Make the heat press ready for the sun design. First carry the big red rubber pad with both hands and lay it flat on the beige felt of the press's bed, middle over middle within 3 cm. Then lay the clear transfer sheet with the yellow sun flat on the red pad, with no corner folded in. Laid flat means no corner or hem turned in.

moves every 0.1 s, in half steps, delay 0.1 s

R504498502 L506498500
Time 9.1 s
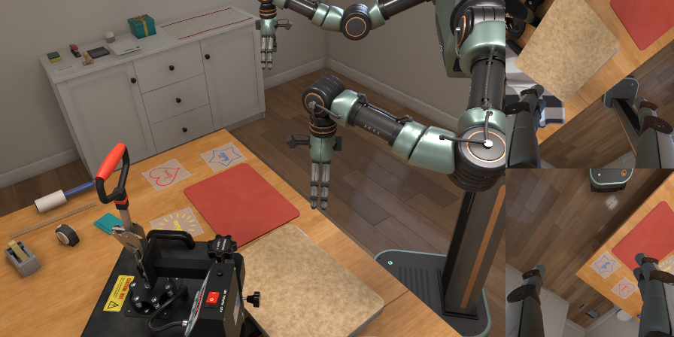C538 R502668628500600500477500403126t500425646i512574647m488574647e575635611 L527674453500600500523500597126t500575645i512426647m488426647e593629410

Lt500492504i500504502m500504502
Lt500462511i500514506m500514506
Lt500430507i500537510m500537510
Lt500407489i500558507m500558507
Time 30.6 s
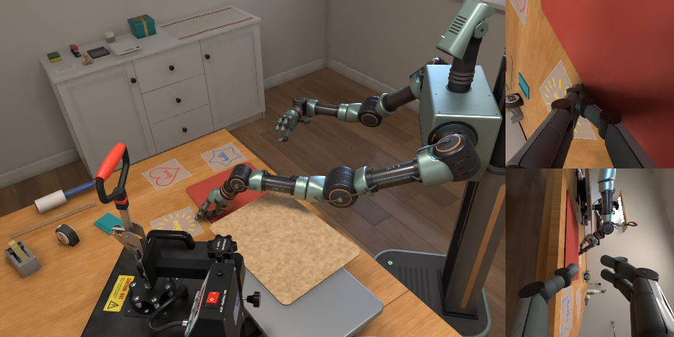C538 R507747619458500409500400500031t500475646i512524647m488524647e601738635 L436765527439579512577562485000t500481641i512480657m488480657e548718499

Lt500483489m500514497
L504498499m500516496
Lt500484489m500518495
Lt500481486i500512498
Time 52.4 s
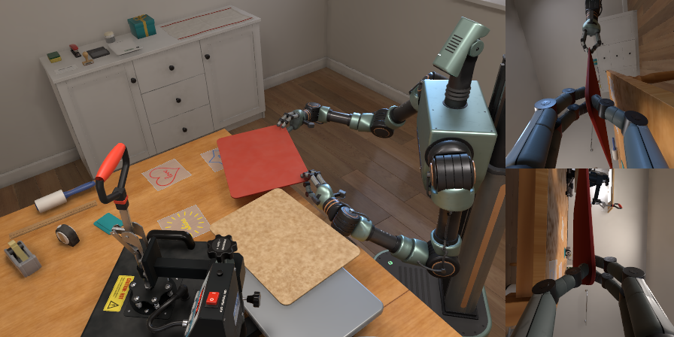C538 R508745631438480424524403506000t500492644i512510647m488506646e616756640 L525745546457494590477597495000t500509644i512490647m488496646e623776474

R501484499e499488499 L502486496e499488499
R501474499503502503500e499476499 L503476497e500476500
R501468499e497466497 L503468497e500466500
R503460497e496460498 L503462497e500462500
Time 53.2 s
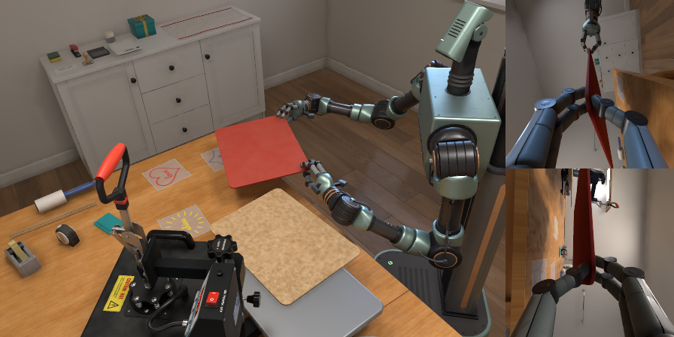C538 R508733631438480424524403505000t500492644i512510647m488506646e616745640 L526733546457494590476597495000t500509644i512490647m488496646e623765474

R503450500e497454500 L501450499e497456500
R501454499e496456498 L503454497e499456499
R503454497e496456498 L503454497e499456499
R503452497e496454498 L502452496e499456499
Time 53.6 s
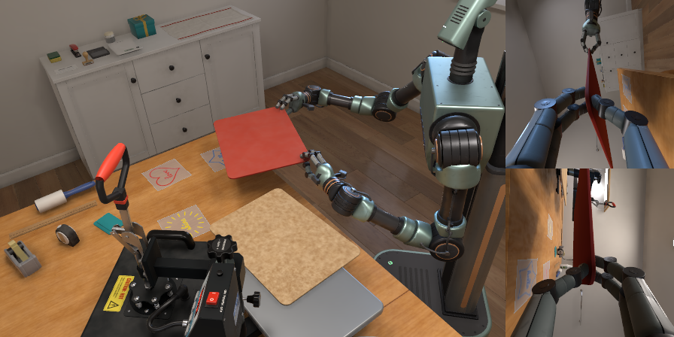C538 R508723631438480424524403505000t500492644i512510647m488506646e616736640 L525723546457494590476597495000t500509644i512490647m488496646e622756475

R503450497e497454500 L503450497e497456500
R501452499e496456498 L503454497e499456501
R503456500e496456498 L503456497t500473484i500530483m500516491e500456500
R501452499e496454498 L501454499e499456501
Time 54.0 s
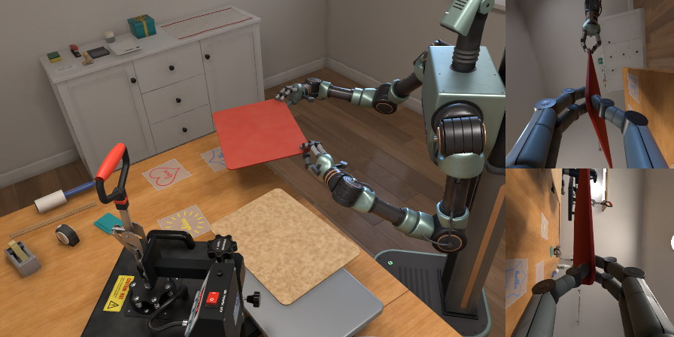C538 R508714631438480424524403505000t500492644i512510647m488506646e617727640 L525714546457494590476597495000t500509644i512490647m488496646e622747474

R503452497t500525486i500471483e496454498 L503454497e497456500
R503450497e497454500 L503450497e497456500
R504454499e496454498 L503454497e497456500
R503452500e496454498 L501452499e497456500
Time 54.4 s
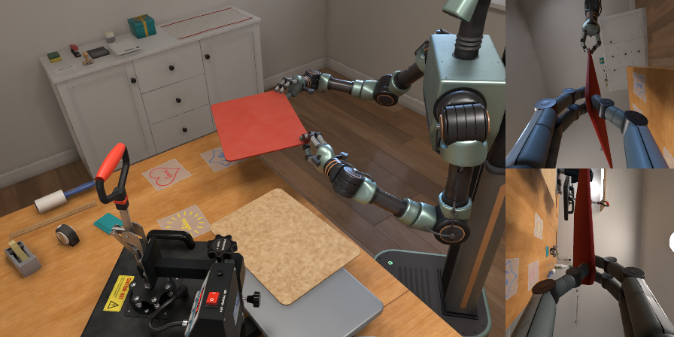C538 R508705631438480424524403505000t500492644i512510647m488506646e617718640 L526705546457494590476597495000t500509644i512490647m488496646e623738474

R501454499e496454498 L501454499e499456501
R501452499e496454498 L503452497e497456500
R503452497e496456498 L503454497e499456499
R503450497e496454498 L503452497e497456500
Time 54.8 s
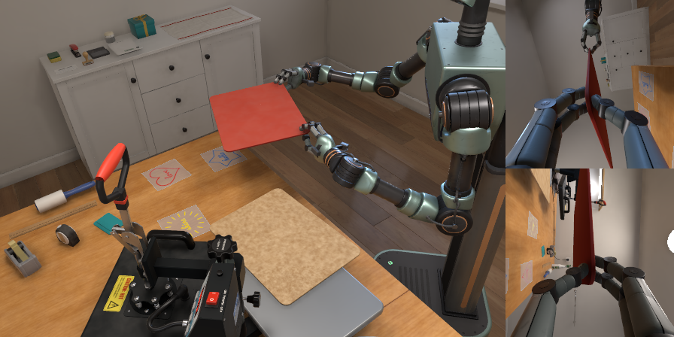C538 R508696631438480424524403505000t500492644i512510647m488506646e616709640 L525696546457494590476597495000t500509644i512490647m488496646e623729474

R503452497e496454498 L503454497e497456500
R503452497e496454498 L503452497e497456500
R503452497e496454498 L503452497e497456500
R503452497e496454498 L503452497e497456500
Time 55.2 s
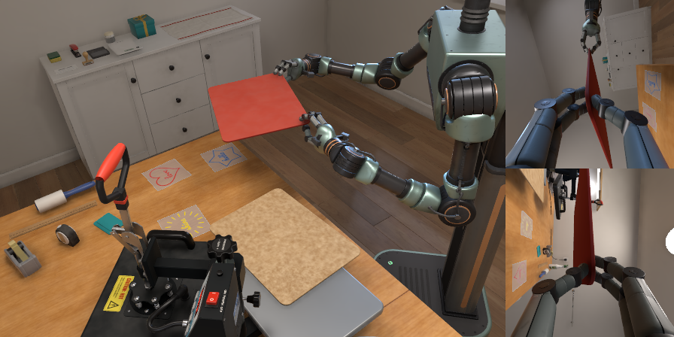C538 R508686631438480424524403505000t500492644i512510647m488506646e617700640 L526686546457494590476597495000t500509644i512490647m488496646e623719474

R504452499e496454498 L501454499e497456500
R504452499e496454498 L501454499i500531482m500515492e497456500
R501454499i500471482e496454498 L503456497e499456501
R501458499e494454497 L503458497e500456500
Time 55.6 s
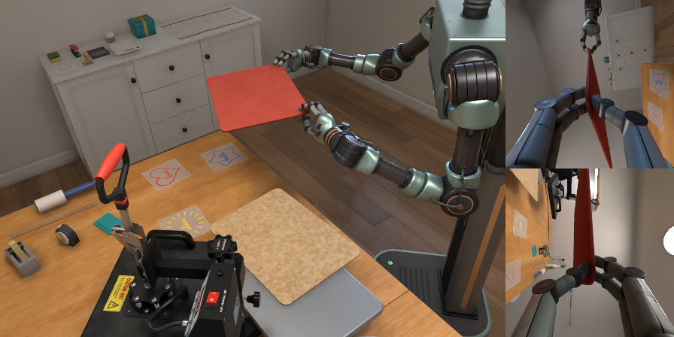C538 R508677631438480424524403505000t500492644i512510647m488506646e617690640 L525677546457494590476597495000t500509644i512490647m488496646e623710474

R503466497e493458495 L503468497e503458500
R503476497e494470497 L503476497e500470500
R503484497e494482497 L503484497e499484499
hold
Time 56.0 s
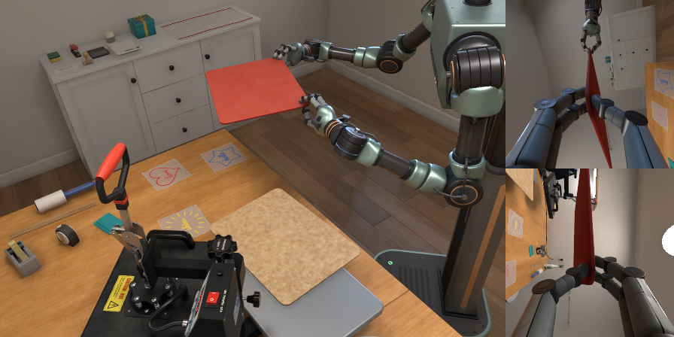C538 R508672631438480424524403505000t500492644i512510647m488506646e616682640 L526672546457494590476597495000t500509644i512490647m488496646e623702474

hold
hold
hold
R504500478499496501500 L509504478499498501500
